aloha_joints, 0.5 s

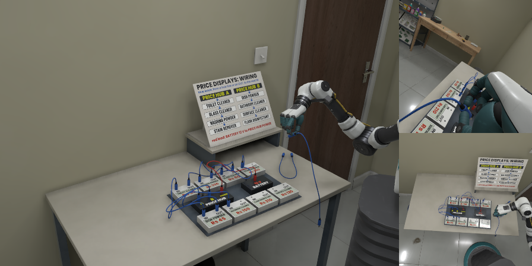R joints 33 38 110 98 -95 -25, 457 -198 247, -5 40 -91, 34 87 36, 2, tips 18 35 107, 19 57 108, 7 45 63, -10 43 55, -22 42 50. Torso joints 350. Base. Camera 159 1202 899, 41 -81 -42, -89 -46 2
[0.584, 0.666, 1.921, 1.719, -1.657, -0.445, 0.02, 0.018, 0.035, 0.107, 0.019, 0.057, 0.108, 0.007, 0.045, 0.063, -0.010, 0.043, 0.055, -0.022, 0.042, 0.050, 0.350, 0.000, 0.000, 0.000]

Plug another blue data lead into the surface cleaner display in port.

[0.494, 0.526, 1.895, 1.518, -1.588, -0.175, 0.00, 0.018, 0.044, 0.102, 0.020, 0.049, 0.103, 0.007, 0.045, 0.062, -0.010, 0.043, 0.056, -0.022, 0.042, 0.050, 0.350, 0.000, 0.000, 0.000]
